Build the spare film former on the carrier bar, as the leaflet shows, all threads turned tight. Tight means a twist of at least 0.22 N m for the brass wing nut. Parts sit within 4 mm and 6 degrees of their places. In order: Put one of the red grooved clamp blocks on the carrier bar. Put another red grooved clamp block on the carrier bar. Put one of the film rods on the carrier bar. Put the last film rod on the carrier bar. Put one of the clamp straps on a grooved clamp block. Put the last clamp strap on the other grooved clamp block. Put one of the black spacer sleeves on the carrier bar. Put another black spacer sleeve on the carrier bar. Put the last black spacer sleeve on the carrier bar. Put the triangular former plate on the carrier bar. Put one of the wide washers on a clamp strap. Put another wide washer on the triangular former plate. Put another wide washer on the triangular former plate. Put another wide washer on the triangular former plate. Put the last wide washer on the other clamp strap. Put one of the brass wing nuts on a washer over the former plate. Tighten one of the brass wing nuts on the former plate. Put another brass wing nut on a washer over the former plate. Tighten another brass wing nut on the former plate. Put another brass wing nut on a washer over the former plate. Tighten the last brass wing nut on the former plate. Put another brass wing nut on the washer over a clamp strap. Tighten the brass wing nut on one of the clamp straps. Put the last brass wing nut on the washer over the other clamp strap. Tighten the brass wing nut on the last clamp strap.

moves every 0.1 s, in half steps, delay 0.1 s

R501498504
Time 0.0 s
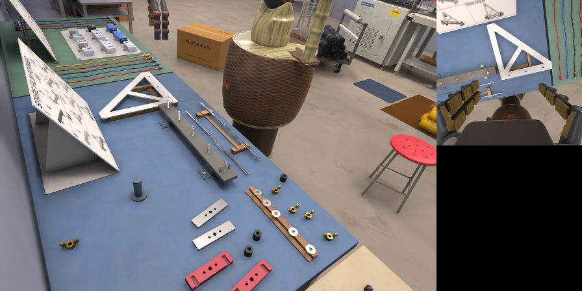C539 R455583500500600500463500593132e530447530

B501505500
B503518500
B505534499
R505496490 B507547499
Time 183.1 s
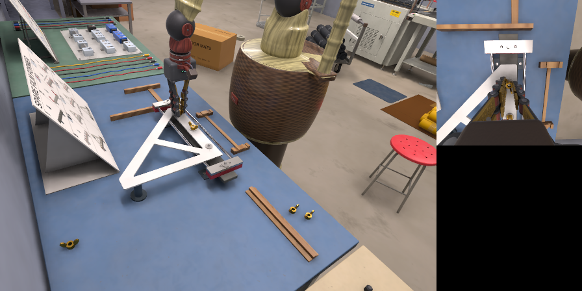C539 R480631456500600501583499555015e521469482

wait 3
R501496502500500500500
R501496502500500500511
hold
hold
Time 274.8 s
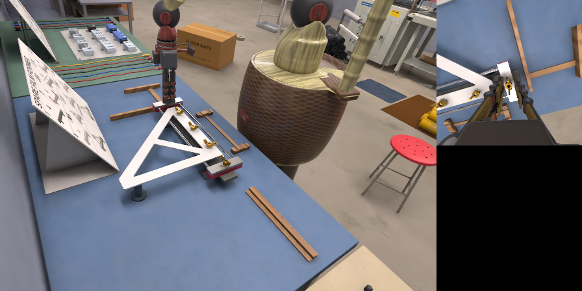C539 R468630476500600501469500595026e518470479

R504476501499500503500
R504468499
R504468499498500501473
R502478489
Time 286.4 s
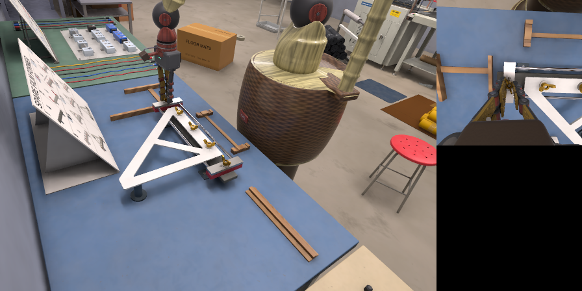C539 R468631475501600500560499420015e518470479

R506496498503520501500
R506496498501520502500
R502496499500500500500
hold
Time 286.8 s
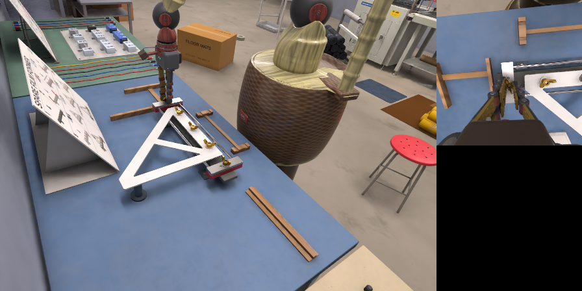C539 R468631475501600500549500413015e518470479

hold
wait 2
R502496499500500500512
hold
hold
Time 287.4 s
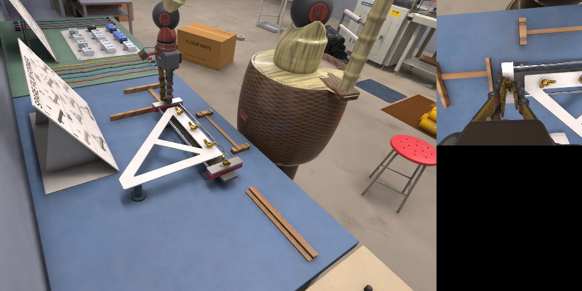C539 R468631475501600500552499414014e517470479

hold
hold
hold
hold
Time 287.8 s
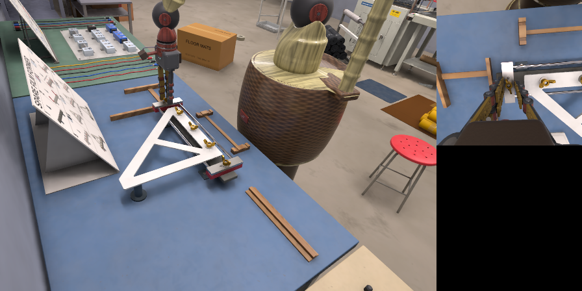C539 R468631475501600500552499414026e517470479

R502488499
R502472499500500500534
R503442501
R506414504
R517398511
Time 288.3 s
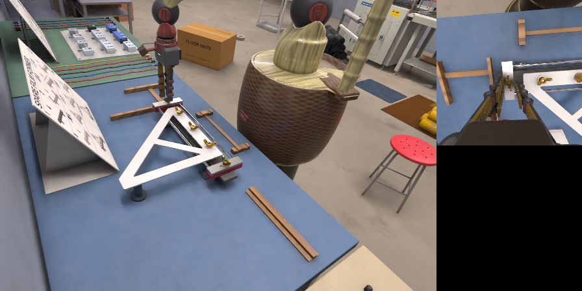C539 R468626475501600500552499414026e521467479

R533396520
R543408527
R541424528
R533448522
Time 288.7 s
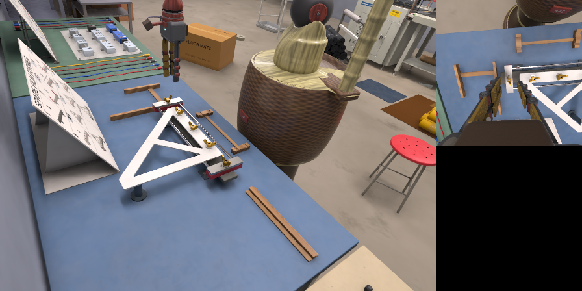C539 R473606478500600500552500414043e537455481

R522466516
R514482510
hold
hold
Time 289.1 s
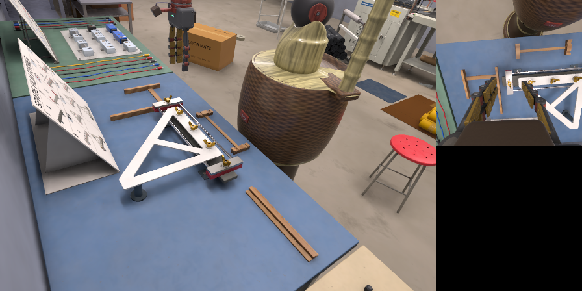C539 R478599482501600500552500414060e546451483

R503496501
hold
hold
hold
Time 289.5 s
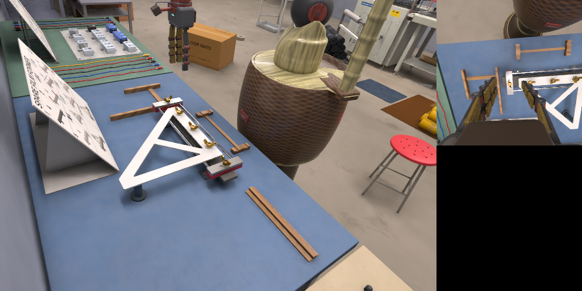C539 R478599482501600500552499414060e546451483

hold
hold
hold
hold
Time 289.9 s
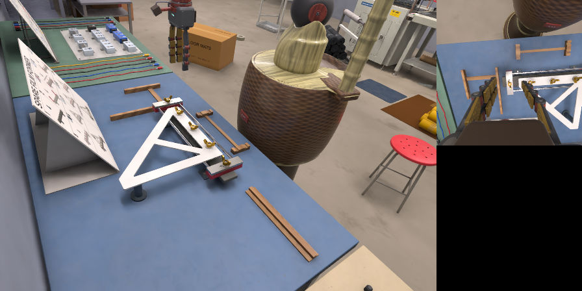C539 R478599482501600500552499414060e546451483

hold
hold
hold
hold
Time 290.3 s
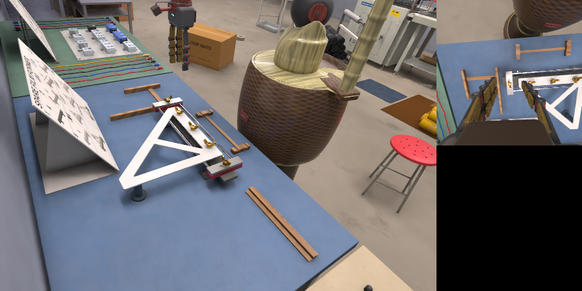C539 R478599482501600500552499414060e546451483

done
